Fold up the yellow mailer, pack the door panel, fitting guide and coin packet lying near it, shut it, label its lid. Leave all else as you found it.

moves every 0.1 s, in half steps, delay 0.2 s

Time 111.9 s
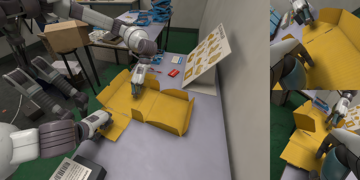C545 R459628316506599510552488584020t524528636i525584635m509554592e346546249 L498628375501600497533502594039t521483646i522400649m509446593e466579503

hold
Rt499508497 Li501502501
Rt499508497 Lt499499501
R508500507t499508497
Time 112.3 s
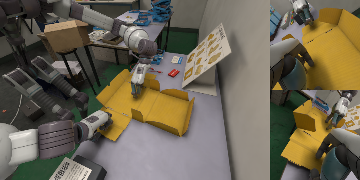C545 R459628316507599509552489584018t525531633i525584635m509554593e345546249 L498628376501600497533502594039t521483646i521400649m509446593e466579503

R511488517t499508497
R514474526504498501500 Lt499499500
R521464537
R528462546t500509497
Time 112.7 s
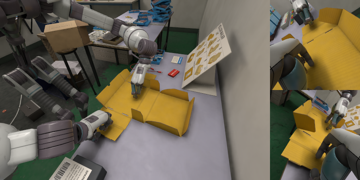C545 R459627316507599509553489584017t524531633i525584635m509554593e345545249 L498628375501600498533502594039t521483647i521400649m509446593e466579503

R535472557 Li501500501
R537490562e550500507
R538506560t500505501 Lt499498500
R534516553t501500503
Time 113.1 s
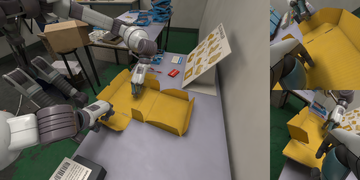C545 R462618323506599511552488584013t523535630i525584635m509554593e349544249 L498628376501600497533502594039t521483647i522400649m509446593e466579503

R522516533500500500500t500497504
Rt500494505
Rt500493505 Lt499500501
Rt500491505
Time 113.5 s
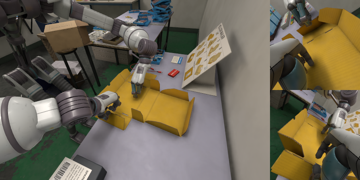C545 R468618335506599510552488585007t524541630i525584635m509554593e359545252 L498628376501600497533502594039t521481646i521399649m509446593e466579503

Rt500490505 Lt498501501
Rt501489505 Lt498501500
Rt501489505
R498508487504500499500t501489505
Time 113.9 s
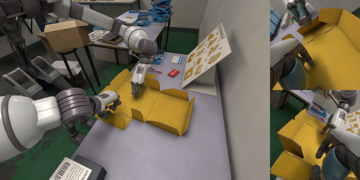C545 R468618335506599510552488585010t524539631i525584635m509554593e358545251 L498628376501600498533502594039t521482647i521400649m509446593e466579503

R492500476510500497500t501488505
R486492467517498493500t500494502 Li502500501
R486484467526496488500t500499500
R487486470531496484500t500502499
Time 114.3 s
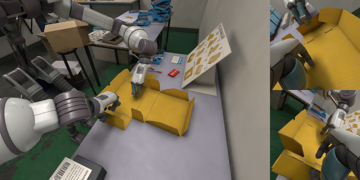C545 R467617333507599513552485584021t525528636i525584635m509554593e355545251 L498628376501600497533502594039t521483646i521400649m509446593e466579503

R489486471532496482500t500503498
R490488473534494482500t500504498
R491488471534494482500t500505498e460530505
R490490473534496482500
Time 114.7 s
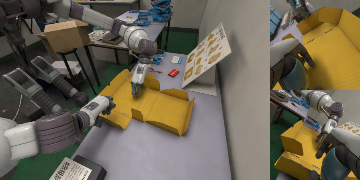C545 R464612327518592534545461580021t524528635i525584635m509554593e341552250 L498628376501600497533502594039t521483646i522400649m509446593e466579503

R492488474532496482500 Li501499501
R495494479526496486500 Lt499500501
hold
Rt500501500
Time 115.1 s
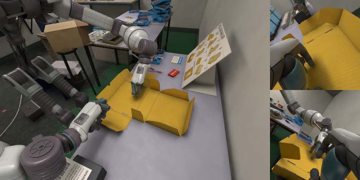C545 R462609323527581552538441572017t524532634i525584635m509554593e335556251 L498628376501600497533502594039t521483646i522400649m509446593e466579503

Li501499500
Lt498500500
Rt500499501i500502503m500500501
Rt500491511i499512513m499502516 Li501499501
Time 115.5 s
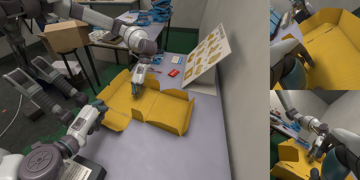C545 R462608322529577557535436568016t524533634i525584635m509554593e335558252 L498628376501600498533502594039t521482647i522400649m509446593e466579503

Rt501478519i501529519m498515541 Lt498501501
Rt500466517i503538513m497551555
Rt500467507i505530503m498564540
Rt497478499i504514498m500551516 Li501499502
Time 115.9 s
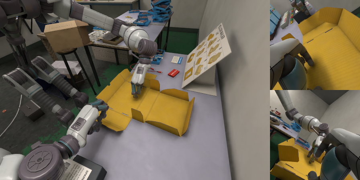C545 R462608322528577557535436568035t525522646i524600650m507557614e335558252 L498628376501600498533501594039t521482646i522399648m509446593e466579503

Rt497489498m500529502
Rt497495499m500514500
hold
Rm500502500
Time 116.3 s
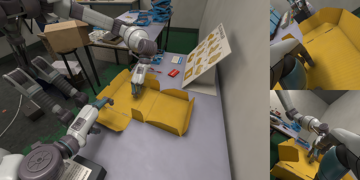C545 R462608322528577557535436568119t522487652i530630653m506627655e335558252 L498628376501600498533502594039t521483647i522400649m509446593e466579503

R509514510e499524508
R520536535501502498500e507558522
R527550554e518572528
R531540556e525554524 Li500497501
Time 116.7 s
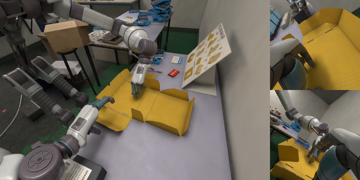C545 R462609322529577557535436568119t521486652i530630653m506630655e335560252 L498628376501600498533502594039t521483647i522400649m509446593e466579503

R529522544
R523506531 Li501497501
R515498522t501500500
R514486515
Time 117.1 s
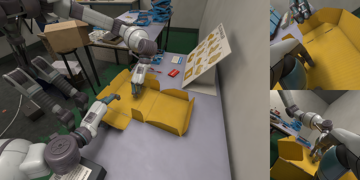C545 R467616333529576558535435568119t521486652i530630653m506630655e339571257 L498628376501600498533502594039t521482647i521400649m509446593e466579503

R512478513
R511472512t501506502 Lt498501500
R511468512t500508503
R514462515t498509503e511484493
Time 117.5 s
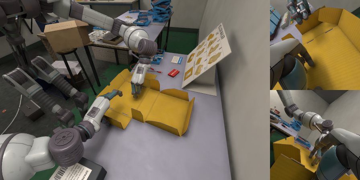C545 R469613337529577557535436568119t521481650i530630653m506630655e341571257 L498628376501600498533502594039t521482647i522400649m509446593e466579503

R519458524t499510503 Lt498502501
R525458537t501510503
R532464547
R536472555 Li501496501
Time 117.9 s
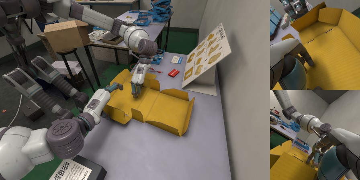C545 R471604341529577557535436568119t521485651i530630653m506630655e345567256 L498628376501600498533502594039t521483646i522400649m509446593e466579503

R532484547e538500505 Lt499501501
R518494526e520498503
Rt500503501e504502501
Rt500502501 Lt498502501
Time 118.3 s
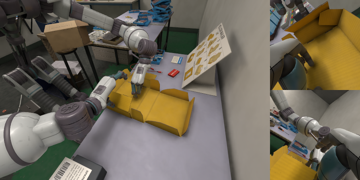C545 R476598351529577557535436568119t522489653i530630653m506630655e352567257 L498628376501600498533502594039t521482646i522399649m509446593e466579503

Rt500501500
hold
Rt501500500 Li501496502
Rt500499500 Lt498502501
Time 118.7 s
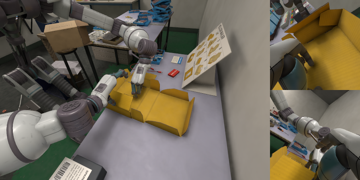C545 R476598351529577557535436568119t521489653i530630653m506630655e352567257 L498628376501600498533502594039t521482647i522399649m509446593e466579503

hold
hold
Rt500499499 Lt498502501
R505504498500500500500t500501500i500495501m500499500
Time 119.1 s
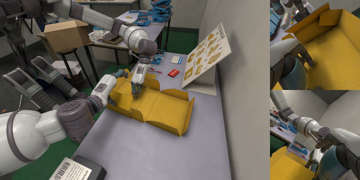C545 R476598351529577557535436568119t521488652i530630653m506630655e352567257 L498628376501600497533502594039t521482647i522400649m509446593e466579503

R495500473489500507500t500505501i500492501m500495500
R482492443476500513500t500508502i500492501m500492500 Lt498503501
R477486433468500518500t500509501i500494500m500490500
R479486446465500520500m500495500 Li500495501
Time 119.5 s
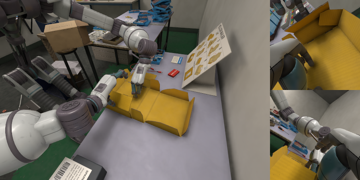C545 R475598350528579555536438570118t521488652i530624654m506628655e351565256 L498628376501600497533502594039t521482647i522400649m509446593e466579503

R491488488464502513500t500501500i500499500m501500500e515428482
R504492531463504502500t500508501i500494501m500497500
R512494568461504497500t500501500i500499500m500498500
R517494584462504495500i500501500 Lt498503501i500493502
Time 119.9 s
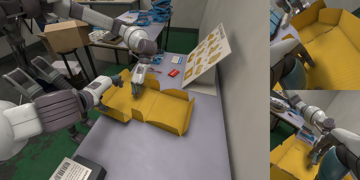C545 R470595339520592534542461582103t521496653i530618655m506620655e351550251 L498628376501600498533502594039t521483647i521400649m509446593e466579503

R519494590462506495500 L499516502t499504503i501491504
R520498588462506493500e599472525 L499486502t500501503i501495501
R519510579467506492500e596484530 L506464502510506501500t503497495i502503492
R511524565472504494500 L516444502521510501500t504491484i502511484
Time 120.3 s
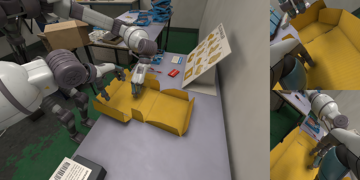C545 R472594356524597503544486589100t521498653i530618655m506618655e370541254 L498628376500600498533502594043t520485649i522398652m509446593e466579503

R504548542482502496500 L524442504530514500500t503490486i502512487
R501570522 L530446504534516501500t501491491i501510493
R500588506498500499500 L539452503531514502500t500494499i500503500
R499594502e497546509 L550458503529512502500t501493497i502508497m500500497
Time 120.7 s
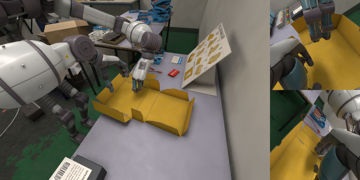C545 R474599367527595487546499589100t521498653i530618655m506618655e382542259 L501619378500600509539491592029t524476636i524407637m509446593e472572497

R497596501e495544509 L563470503521508501500t500505499i500503499m499500500
R497592501 L575480503t500503500i500503500m500500501
R497566501 L582494503t500500501
R500528500 L582502502e512476460
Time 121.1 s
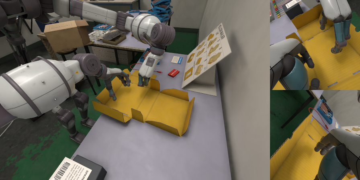C545 R475617368527595486546500589100t521498653i530618655m506618655e382551262 L511610379500596528547476585018t524469632i526416634m509446591e479563484

L556506499t500496500i500501500
Lt501492498i502509497m500500498
L502502501501502498500t500499500i500500499m499500500
Lt499500500i500498500
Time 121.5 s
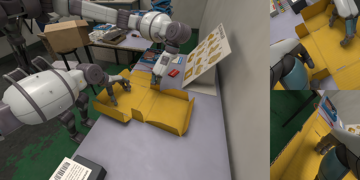C545 R475626368528595486546500589100t521498653i530618655m506618655e382556263 L527610380499596529547475585018t524469633i525416635m509446593e481559476

L500502500t499502501m500500501
hold
hold
hold
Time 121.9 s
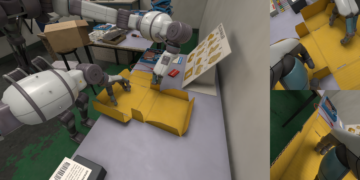C545 R474626368528595486546500589100t521498653i530618655m506618655e381556263 L527610380500596529548474584015t524467633i526417634m508446593e481559476

R496498501
hold
hold
R500502500
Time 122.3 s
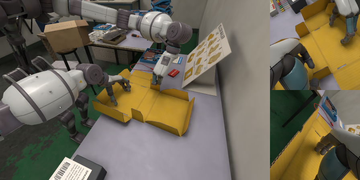C545 R474626368528595486546500589100t521498653i530618655m506618655e381556263 L527610380500596529548474584015t524467634i526417635m509446593e481559476

hold
R500506500
R500524500
R500540500
R499542497
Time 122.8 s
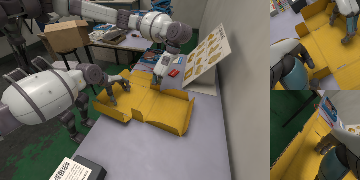C545 R474626368528595486546500589100t521498653i530618655m506618655e381556263 L527610380500596529548474584015t524467634i526417635m509446593e481559476

Ri503502500
Rt502500500
Rt503500500
Ri505503500 L505506498t501498500i500501501
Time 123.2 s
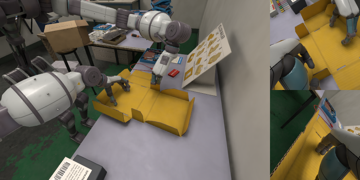C545 R473627369530595488546497589100t519497653i526616655m506618655e380558263 L526609380500596529548474584015t524467634i526417635m509446593e481559476

R504540495t504501501 L505516498t500495500i500504501
R504538495t504501501i506504500 L505530498
R504534495t505502501i506504500 L505538498i501505500
Ri507504500 L505538498i500504500
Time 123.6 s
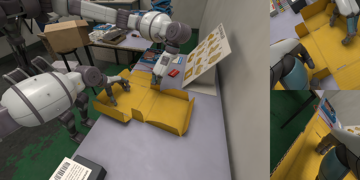C545 R474627369530595488546497589100t519497653i526616654m506618655e380558263 L526611380500596529548474584011t524464634i526419636m509446593e481560476

R502532494i507504500 L505536498t500499500i500503500
Ri507505500 L504534499t500498500
R501532496t504501500i507504500 L504522499t500501499
Ri507504500 L504510499t501498499i501503499m500500499
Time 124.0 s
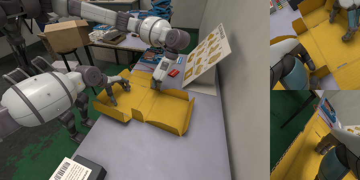C545 R474627369529595488546497589100t521498653i528617654m506618655e380558262 L526618379500596529548474584007t524462634i526424636m509446593e480562475

R501532498i507504500 Lt500499500i500501500m500499500
Lt500495500i500503500
Li500505500m500500501
Lt500496500
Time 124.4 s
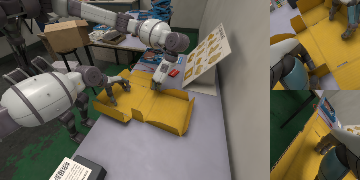C545 R474627368529595488546497589099t522498653i530618655m506618655e380558262 L527620379500596529548474584004t524460633i527426635m509446592e480563475

Ri507505499 Lt500497500i501505500
Lt500497500i501505500
Lt500496500
Lt500501500i500501500
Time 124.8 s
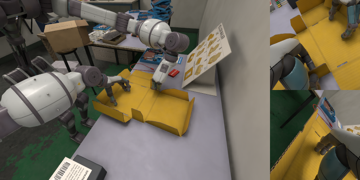C545 R474627368529595488546497589099t522498653i530618655m506618655e380558262 L527620379500596529548474584000t524455633i528432636m509446593e480563475

Rt502500501 Lt501492496i501508495m500500497
Ri506504500 Lt502484491i503515490m500501496
Lt503479488i504519487m500501496
R498532499 Lm500500496
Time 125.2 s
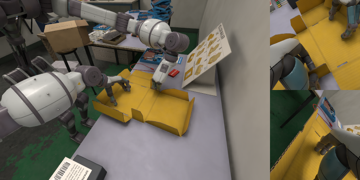C545 R474627368529595488547497588099t522498654i530618654m506618655e380558262 L527620379500596529548474584000t524454633i527433636m509446591e480563475

Rt502499500 Li504521486m500500496
Rt501500500i501499500m500499500 Li504521486m500500496
Rt500504501i500495501m500498500 Lm500500496
Rt500508501i500493501m500496500 Lm500500496
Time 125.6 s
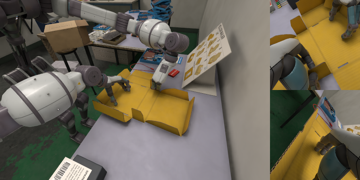C545 R474627368529595488546497589099t521499654i530618655m506618655e380558263 L526620379500596528548475584000t525452632i528433636m509446585e480564475

hold
Lm500499497
Rt503507501i502494501 L499496508499498497500
Rt503505501i502495501m500501500 L487488519498498493500
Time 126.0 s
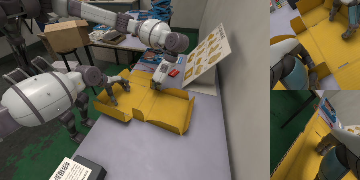C545 R474627369529595488546497589096t519500654i527618654m506615655e380558263 L526620379500596528548475584000t525452632i528433636m509446582e480564475

Rt503504500 L474484525497500490500m500499498
Rt503502500i502495501 L466486524495500490500
Rt504502500m500501500 L462492523495500490500e491500562
Rt504501501i502496501 L460498522495500490500e489500562
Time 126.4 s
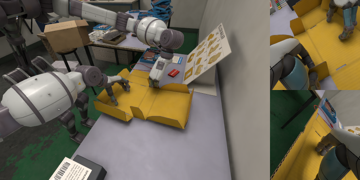C545 R474627369529595489545497589096t517500654i528619654m506615655e380558263 L523618382505596526546475585000t525452633i528433636m509444579e479564482

Ri502497501m500502500 L458506523494502487500
Rt504500500 L457514525491502482500
Rt504499500 L457524525490502480500
Rt504502500i501495501m500499500 L460532524489502477500
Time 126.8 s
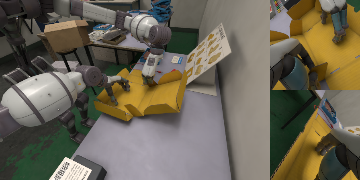C545 R473627369529595489545497589097t517501654i528620654m506617655e380558262 L514617386517596520542475587000t526452632i527433636m509444578e474565498

Rt504501501i501496501 L462540523489502477500
R505530493t504500500m499500500 L467546522489502477500
R505532493t504499500m500501500 L474550518492502480500
Ri502497501 L483548513495502485500
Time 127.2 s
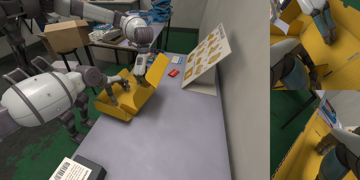C545 R473627369529595489545497589096t517501654i528620654m506616655e380558262 L508620390532594512538476589000t527452632i527433636m509444578e469567509

Rt505499500 L494538506498502493500
L501528503
Rt505498500i502498500
hold
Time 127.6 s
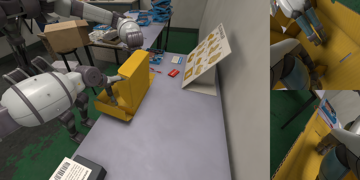C545 R473627369530595489545496589097t517501653i528620654m506617655e380558262 L504624391542591506536478591000t529453632i527433636m509444578e464571518

hold
R505510491m500501500
R506476489t505499501i502497501m500500499
R509440486489502496500t503504500i502492501m500496500e507462492
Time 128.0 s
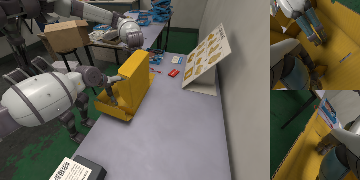C545 R473627369529595489545497589098t517500653i528620654m506617655e380558263 L504624391541591506536478591000t529453631i527433636m509444578e464571518

R510414478480502484500t500508500i500491500m500493500e500454487
R508412471475502476500t500511500i500490500m500490500e494460487 L506520502504500499500
R509414467473502474500t500511500i500490500m500489500e490466486 L504520501
R519416475476500472500t500504500i500494500m500495500e502470494
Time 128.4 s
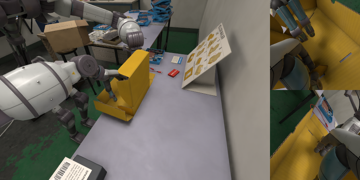C545 R475614365536591479546502589086t521505653i530611654m506612654e380552261 L504624391541591506536478591000t529453631i527433636m509444578e464570518

R534424489477502475500t500503500i500495500m500495500e520478503
R554436511479502476500t500499500i500499500m500499500e548490519
R572448530483504477500t501514499i500491499m500495499e574498537
R582462538487504483500t500501500i500498500m500499500
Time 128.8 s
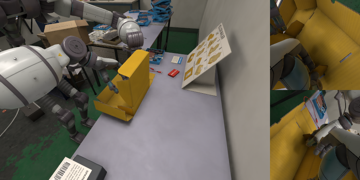C545 R482595361554576464548508587070t521513653i530602655m506603654e383545261 L504624391541591506536478591000t529453631i527433636m509444578e463570518

R582472533491502490500t500501500i500499500m500499500
R574482520498500499500t499496500i500503500
R565490508504500508500
R560498494507500515500t500499500i500501500
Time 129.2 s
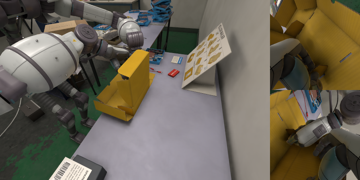C545 R496588368559569458550510586063t521516653i530599654m506601654e395545267 L504624391541591506536478591000t529453631i527433636m509444578e464571518

R558504485510500520500e530470517
R557508476513500524500m499501501
R555512471514500526500
R551518465512500526500m499502501
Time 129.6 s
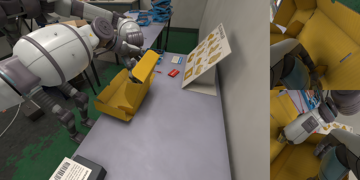C545 R508587366549579462549511586064t521515653i530601654m506599654e404539273 L504624391541591506536478591000t529453631i527433636m509444578e464570518

R547524464511500523500
R545534463512500521500m500501501
R546544459513500524500
R547560457513502528500
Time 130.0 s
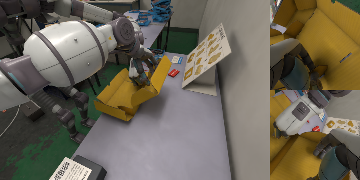C545 R516590361536588468547512588065t521515653i530601654m506601655e407537275 L504624391541591506536478591000t529453631i527433636m509444578e464570518

R545576463514502533500
R537588473515502535500m500499500e538536543
R528592482518500534500e540540548
R517572489512500526500m500499499
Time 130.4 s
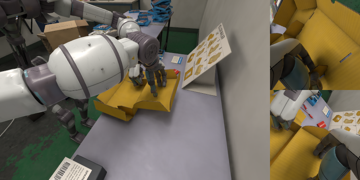C545 R524602354517596477544513589066t521515653i530601654m506602655e412542280 L504624391541591506536478591000t529453631i527433636m509444578e464570518

R508538494
Ri500500501
hold
hold
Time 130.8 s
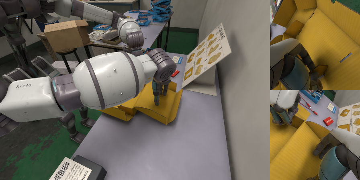C545 R527614353503599484542513590065t521515653i530601654m506601654e417548288 L504624391541591506536478591000t529453631i527433636m509444578e464570518

R497478503t500504500i500496500m500496500
R484436509t500505500i500495499m500495500
R469410510502500501500t500508500i500492499m500492500e483456471
R455416507504500501500t500509500i500491500m500491500e471458462
